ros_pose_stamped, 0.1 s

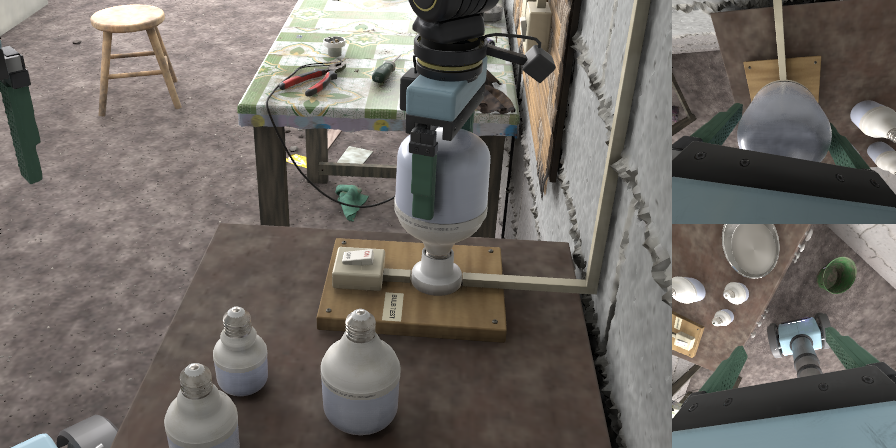R 419 51 287, 0 0 -100, 0 -100 0, 110. L 442 513 147, 0 0 -100, 47 -88 0, 110. Camera 977 -31 554, -68 51 -52, 61 79 -2
right_pose: {position: {x: 0.4185, y: 0.0513, z: 0.2872}, orientation: {x: 1.000, y: 0.000, z: 0.000, w: 0.000}}
right_gripper: {position: 0.1100}
left_pose: {position: {x: 0.4419, y: 0.5132, z: 0.1475}, orientation: {x: -0.971, y: -0.240, z: 0.001, w: 0.002}}
left_gripper: {position: 0.1100}

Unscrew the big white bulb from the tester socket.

right_pose: {position: {x: 0.4185, y: 0.0511, z: 0.2873}, orientation: {x: 1.000, y: 0.000, z: 0.000, w: 0.000}}
left_pose: {position: {x: 0.4420, y: 0.5131, z: 0.1393}, orientation: {x: -0.971, y: -0.240, z: -0.001, w: 0.002}}
